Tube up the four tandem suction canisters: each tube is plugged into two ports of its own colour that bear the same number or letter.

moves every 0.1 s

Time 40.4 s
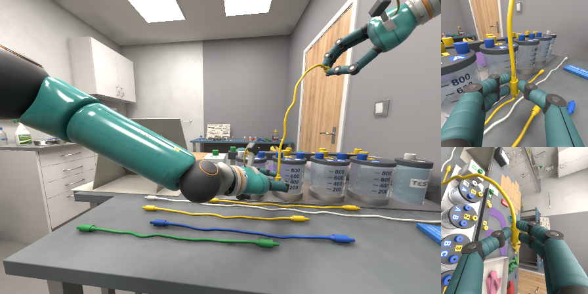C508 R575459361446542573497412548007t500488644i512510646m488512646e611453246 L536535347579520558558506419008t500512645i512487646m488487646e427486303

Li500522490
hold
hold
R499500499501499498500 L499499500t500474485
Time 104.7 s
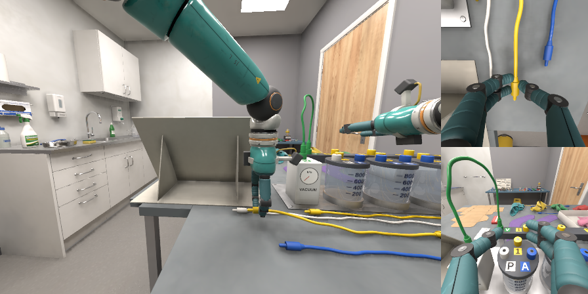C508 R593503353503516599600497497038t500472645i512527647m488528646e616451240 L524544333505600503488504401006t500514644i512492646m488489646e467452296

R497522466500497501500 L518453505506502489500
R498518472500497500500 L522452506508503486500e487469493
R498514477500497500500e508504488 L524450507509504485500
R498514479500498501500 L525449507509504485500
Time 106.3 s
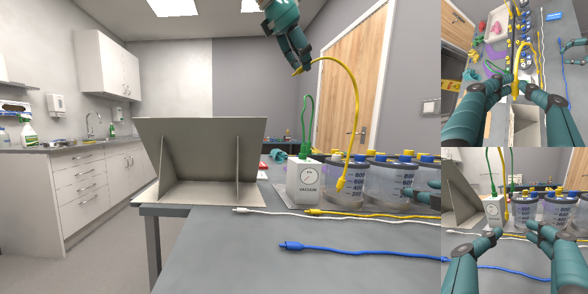C508 R590528312490516598600500510038t500472645i512527647m488528646e630464216 L550460348564571531493546411006t500514644i512491646m488489646e451426288

R499505492 L501478499
R500504495500499500500 L500488500
L500495500
hold
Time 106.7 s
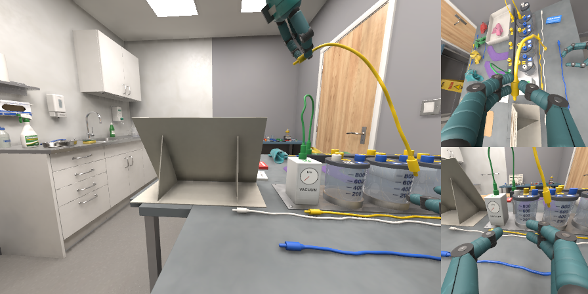C508 R590530310489516598599500511038t500472645i512527647m488528646e630465215 L550455348563571531493545411006t500514644i512491646m488489646e452425287

R500500500
hold
hold
hold
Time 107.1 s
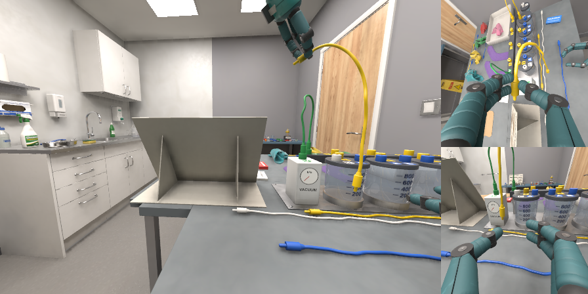C508 R590530310489516598599500511038t500472645i512527647m488528646e630465215 L550455348564571531493546411006t500514644i512491646m488489646e452425287

hold
hold
hold
hold
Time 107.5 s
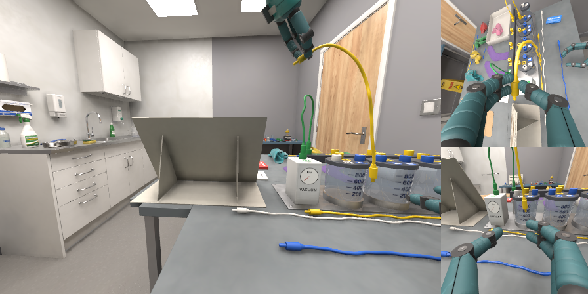C508 R590530310489516598599500511038t500472645i512527647m488528646e630465215 L550455348564571531493546411006t500514644i512491646m488489646e452425287

hold
hold
hold
hold
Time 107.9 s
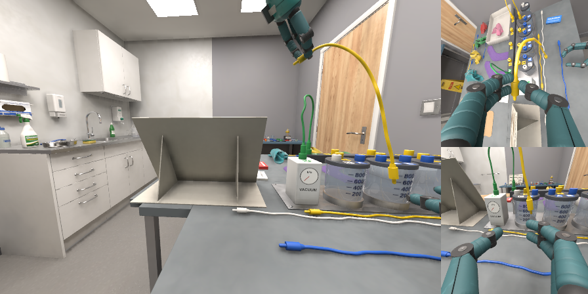C508 R590530310489516598599500511038t500472645i512527647m488528646e630465215 L550455348564571531493546411006t500514644i512491646m488489646e452425287

hold
hold
hold
hold
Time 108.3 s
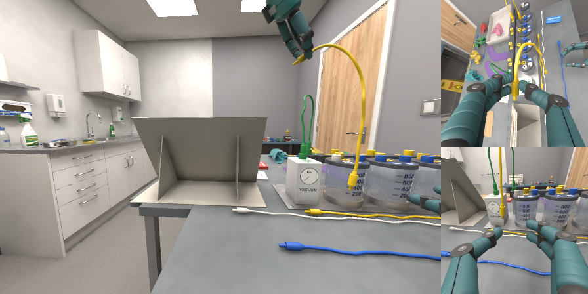C508 R590530310489516598599500511038t500472645i512527647m488528646e630465215 L550455348564571531493546411006t500514644i512491646m488489646e452425287

hold
hold
hold
hold
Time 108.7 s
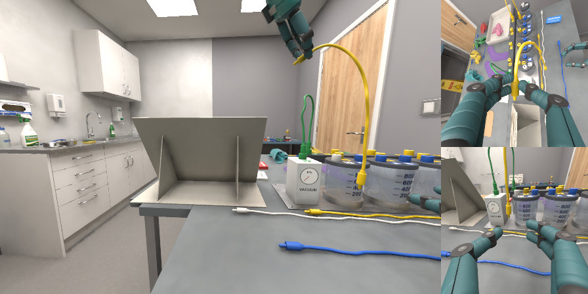C508 R590530310489516598599500511038t500472645i512527647m488528646e630465215 L550455348564571531493546411006t500514644i512491646m488489646e452425287

hold
hold
hold
hold
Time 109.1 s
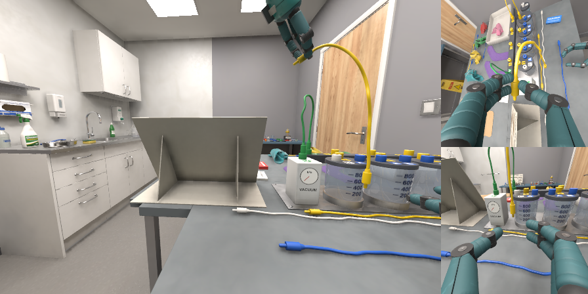C508 R590530310489516598599500511038t500472645i512527647m488528646e630465215 L550455348564571531493546411006t500514644i512491646m488489646e452425287

hold
hold
hold
hold
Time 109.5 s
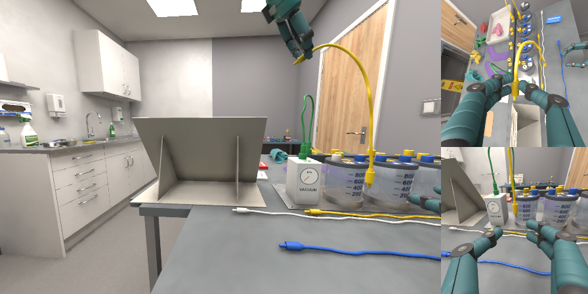C508 R590530310489516598599500511038t500472645i512527647m488528646e630465215 L550455348564571531493546411006t500514644i512491646m488489646e452425287

hold
hold
hold
hold
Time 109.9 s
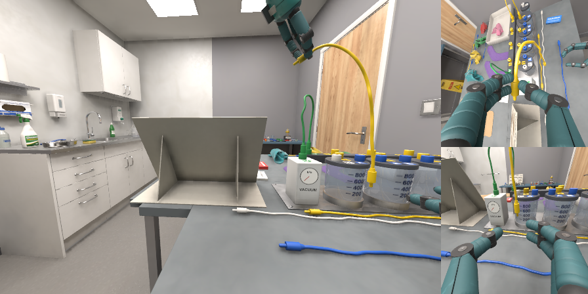C508 R590530310489516598599500511038t500472645i512527647m488528646e630465215 L550455348564571531493546411006t500514644i512491646m488489646e452425287

hold
hold
hold
hold
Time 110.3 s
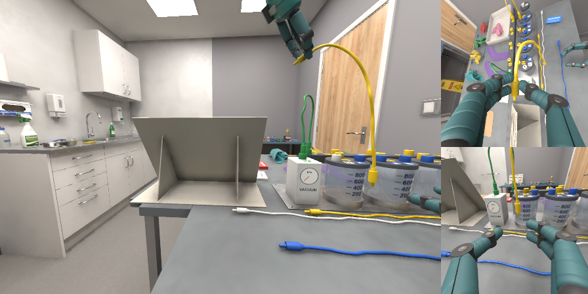C508 R590530310489516598599500511038t500472645i512527647m488528646e630465215 L550455348564571531493546411006t500514644i512491646m488489646e452425287

hold
hold
hold
hold
hold
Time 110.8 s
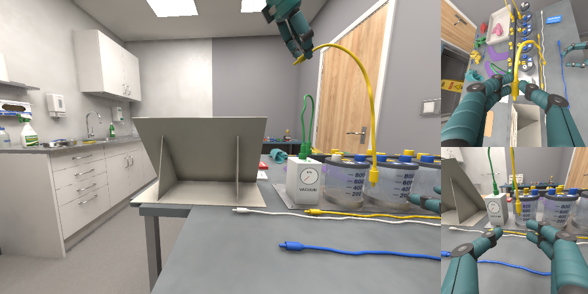C508 R590530310489516598599500511038t500472645i512527647m488528646e630465215 L550455348564571531493546411006t500514644i512491646m488489646e452425287

R500499505500500499500
R501497512
R502495521500500498500
R502494528500500497500
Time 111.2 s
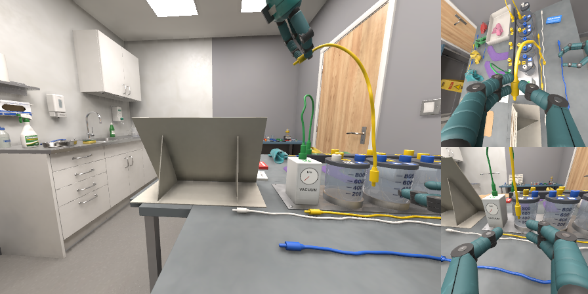C508 R590528315490516598599498511038t500472645i512527647m488528646e629465218 L550455348564571531493546411006t500514644i512491646m488489646e452425287

R503494531500500497500
R502495531500500497500
R501497527t500505499i500496499m500496500
R499500522500500499500t500503500i500496500m500497500
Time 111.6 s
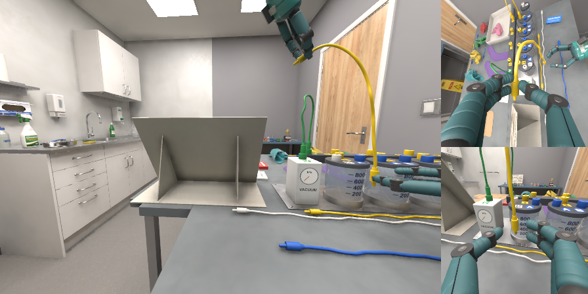C508 R591526328490516598599494511037t500473645i512526646m488527646e627465226 L550456348563571531493546411006t500514644i512491646m488489646e452425287

R499502517t500504500i500496500m500496500
R499502513t500508498i500494499m500494499e494500513
R500502506t500501500i500499500m500498500e496499508
Rt500507499i500494499m500495499e498500503
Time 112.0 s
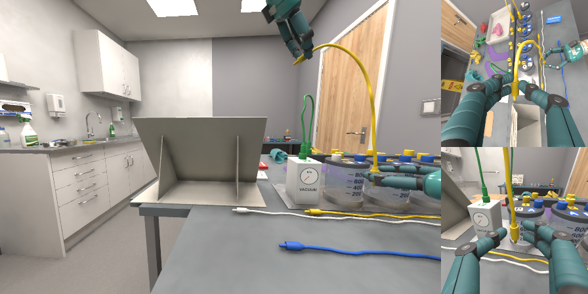C508 R591527334490516598599494511025t500479644i512521646m488522646e624465230 L550456348563571531493546411006t500514644i512491646m488489646e452425287

R500500500t500497502i500501501m500501501
Rt500497501
hold
Ri500502500
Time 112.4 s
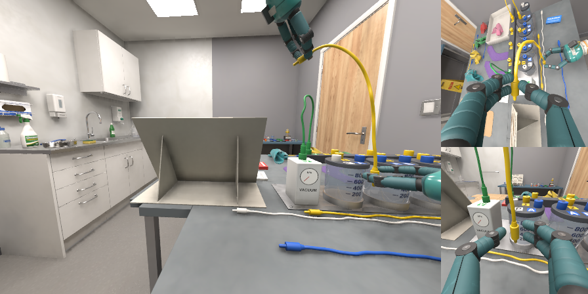C508 R591527334490516598599494511028t500477645i512521647m488522647e624466231 L550456348564571531493546411006t500514644i512491646m488489646e452425287

hold
Rt500503500i500497500m500496500
R501499500500500499500t500506499i500495499m500495499
R502499500t500502500i500498500m500497500
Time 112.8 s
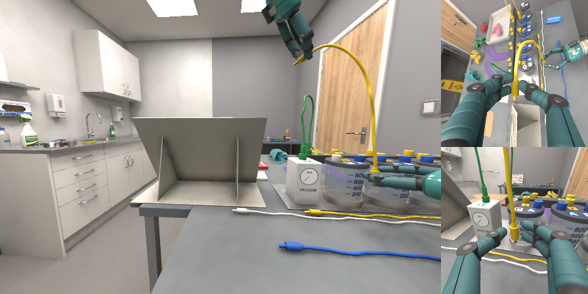C508 R591527334490516598599493511022t500480645i512519646m488519646e624465231 L550456348564571531493546411006t500514644i512491646m488489646e452425287

R502499500501500499500t500504500i500495500m500495500
Rt500504500
Ri500495500m500495500
Rt500504500i500495500m500495500
